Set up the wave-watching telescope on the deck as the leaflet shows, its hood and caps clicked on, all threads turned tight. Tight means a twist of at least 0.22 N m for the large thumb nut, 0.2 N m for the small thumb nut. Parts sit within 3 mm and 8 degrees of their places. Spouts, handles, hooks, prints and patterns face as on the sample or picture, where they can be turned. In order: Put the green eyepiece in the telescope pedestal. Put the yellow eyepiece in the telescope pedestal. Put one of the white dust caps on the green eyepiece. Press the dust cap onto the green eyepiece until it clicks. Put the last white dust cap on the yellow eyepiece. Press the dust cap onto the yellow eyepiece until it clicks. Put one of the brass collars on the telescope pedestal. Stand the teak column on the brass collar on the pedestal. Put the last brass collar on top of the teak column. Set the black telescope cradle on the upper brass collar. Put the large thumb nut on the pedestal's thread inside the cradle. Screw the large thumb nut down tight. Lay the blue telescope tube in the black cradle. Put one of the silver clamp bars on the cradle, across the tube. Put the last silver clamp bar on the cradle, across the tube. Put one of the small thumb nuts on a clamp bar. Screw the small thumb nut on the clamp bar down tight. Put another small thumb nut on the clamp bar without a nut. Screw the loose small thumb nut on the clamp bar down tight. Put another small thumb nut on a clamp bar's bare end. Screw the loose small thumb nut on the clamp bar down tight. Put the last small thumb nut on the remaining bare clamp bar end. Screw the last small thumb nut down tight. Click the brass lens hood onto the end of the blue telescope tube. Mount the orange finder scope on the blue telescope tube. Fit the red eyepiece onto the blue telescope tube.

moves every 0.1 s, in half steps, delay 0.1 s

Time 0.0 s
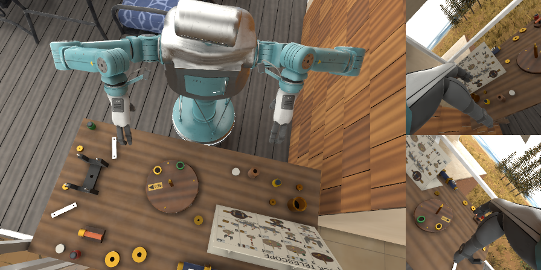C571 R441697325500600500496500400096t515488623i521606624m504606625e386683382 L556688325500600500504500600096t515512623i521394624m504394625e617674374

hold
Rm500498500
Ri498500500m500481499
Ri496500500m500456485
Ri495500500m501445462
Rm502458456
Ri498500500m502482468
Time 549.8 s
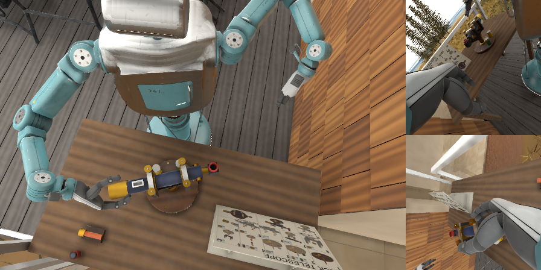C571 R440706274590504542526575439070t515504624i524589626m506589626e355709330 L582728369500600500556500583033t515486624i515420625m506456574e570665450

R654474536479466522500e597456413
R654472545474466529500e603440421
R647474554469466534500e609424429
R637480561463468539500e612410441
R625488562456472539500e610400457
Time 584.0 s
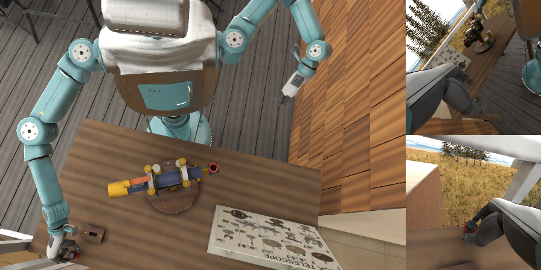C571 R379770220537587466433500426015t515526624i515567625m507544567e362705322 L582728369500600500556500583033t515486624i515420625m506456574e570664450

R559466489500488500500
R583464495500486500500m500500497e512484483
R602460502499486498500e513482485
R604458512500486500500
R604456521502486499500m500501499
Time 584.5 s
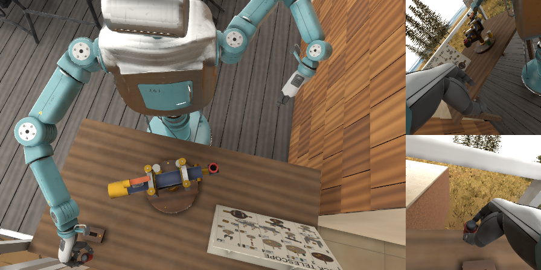C571 R398761220540587470441500419015t515526624i515567625m507544564e364701319 L582728369500600500556500583033t515486624i515420625m506456574e570664450

R604456526502486499500
R602456531500486500500
R600456536500484500500e511484486
R599456539499484498500
R598458542502484499500
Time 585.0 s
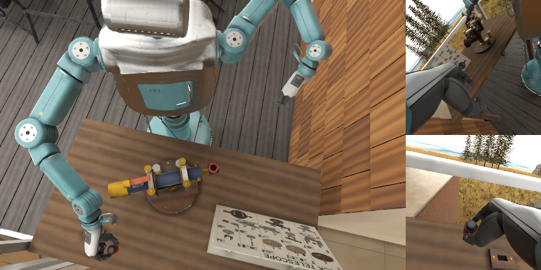C571 R424749228544587476452500412015t515526624i515567625m507545563e367698316 L582728369500600500556500583033t515486624i515420625m506456574e570664450

R598460543502486499500
R597458544500486500500e527488481
R596458547500486500500e529484481
R595458550500484500500e533486481
R594460552500484500500e537488481
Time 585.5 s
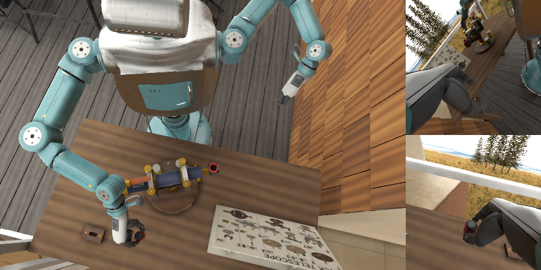C571 R449739240546587482464500407015t515526624i515567625m507545563e373695312 L582728369500600500556500583033t515486624i515420625m506456574e570665450

R593460555500486500500e542488481
R591462556502486499500e546486481
R592462557502484499500e551488482
R589462561500484500500e551486482
R588464564500486500500e556486484
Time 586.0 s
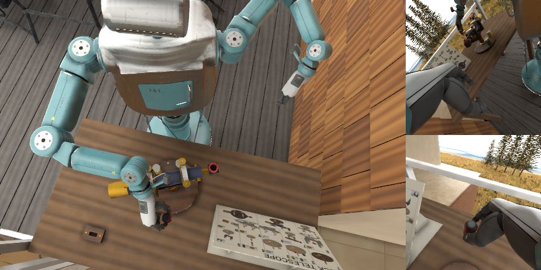C571 R473729255548587489477500403015t515526624i515567625m507545563e384692307 L582728369500600500556500583033t515486624i515420625m506456574e570664450

R586466564500486500500e557484485
R587464566500484500500e560484488
R583468572500484500500e564486491
R580470576499486498500e563484494
R576474582502486499500
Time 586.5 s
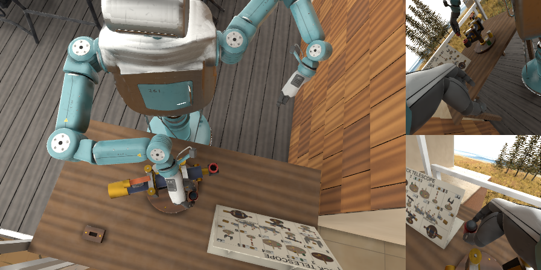C571 R495720273549587495490500401015t515526624i515567625m507545563e400688304 L582728369500600500556500583033t515486624i515420625m506456574e570664450

R572480586502486499500
R559486587500486500500t500513497
R541496582500484500500
R524508564500488500500e523502503
R511520534500492500500
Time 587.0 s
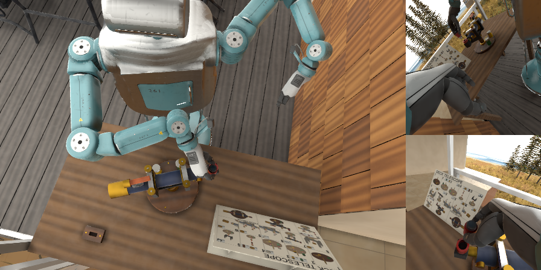C571 R510716295550587501502500400015t514526624i515567625m507545563e414687304 L582728369500600500556500583033t515486624i515420625m506456574e570664450

R503520512
R499512503
hold
R500500500
hold
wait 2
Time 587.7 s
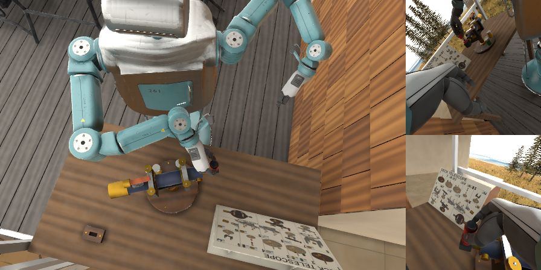C571 R511720297550587502505500400015t514526624i515567625m507545563e415688304 L582728369500600500556500583033t515486624i515420625m506456574e570665450

hold
R500502500
R500506500
R500510500
R500512500
R500512500
R500510500
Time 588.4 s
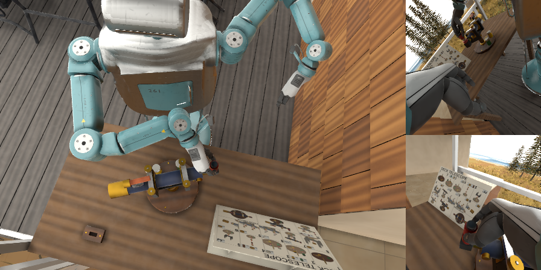C571 R511722298550587502505500400015t514526624i515567625m507545563e415689304 L582728369500600500556500583033t515486624i515420625m506456574e570665450

R499510498
R499510498
R500510500
R500510500
R500512500
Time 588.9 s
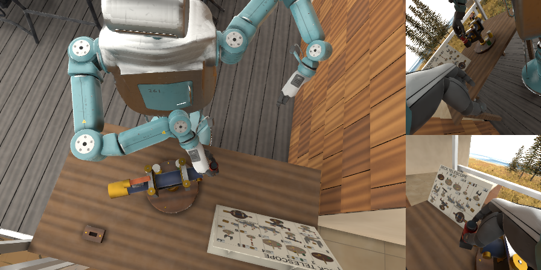C571 R511724297550587502505500400015t514526624i515567625m507545563e415691304 L582728369500600500556500583033t515486624i515420625m506456574e570665450

R500510500
R500508500
R500500500
hold
hold
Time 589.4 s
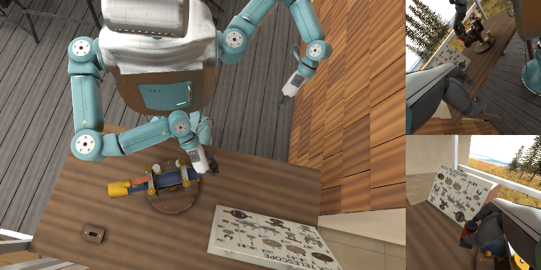C571 R511726297550587502505500400015t514526624i515567625m507545563e415692305 L582728369500600500556500583033t515486624i515420625m506456574e570664450

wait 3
Rt501511497i502490498
R500502500t501505499i501496499
Rt500499500i500501500
R500500500
Rt500498500i500501500
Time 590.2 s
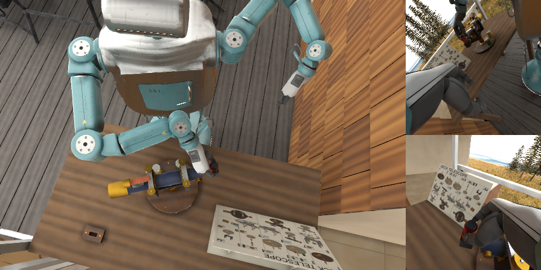C571 R511726297550587502505500400017t515525624i515569625m507545563e415692305 L582728369500600500556500583033t515486624i515420625m506456574e570665450

R500494500t500498500i500502500
R500478500t500495500i500504500m500500501
R500458500t500494500i500506500m500499505
R500442500m500500506
R502434499i500503500m500500506
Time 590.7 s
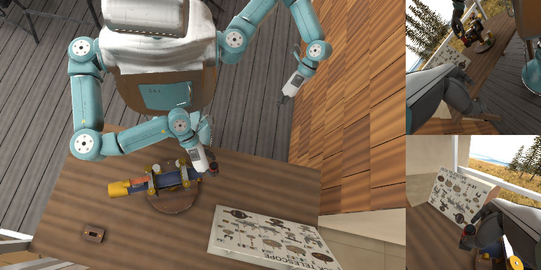C571 R511720297550587502505500400025t514520624i515574625m507544566e415690304 L582728369500600500556500583033t515486624i515420625m506456574e570665450

R500432500m500500506e507458497
R500434500m500499505e505456498
R500444500t501499500
R500456500
R500476500m500500501
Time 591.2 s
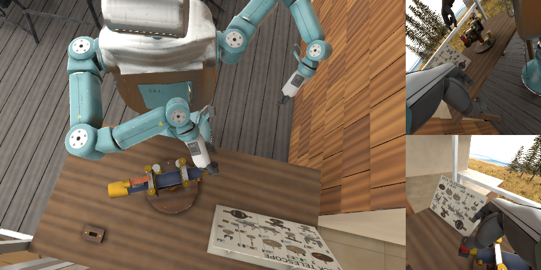C571 R511704297550587502505500400027t515518624i515576625m507543573e417680304 L582728369500600500556500583033t515486624i515420625m506456574e570665450

R500490500
hold
hold
hold
hold
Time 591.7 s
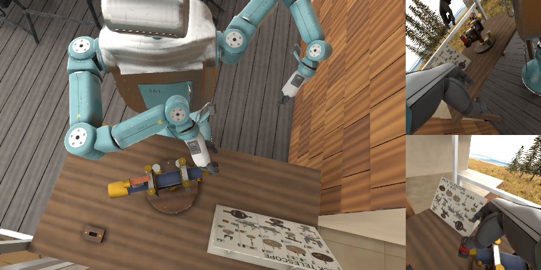C571 R511702297550587502505500400027t515517624i515576625m507543574e417679304 L582728369500600500556500583033t515486624i515420625m506456574e570665450

hold
hold
hold
hold
hold
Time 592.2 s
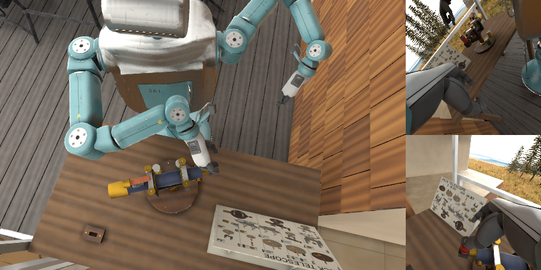C571 R511702297550587502505500400027t515517624i515576625m507543574e417679304 L582728369500600500556500583033t515486624i515420625m506456574e570665450

done
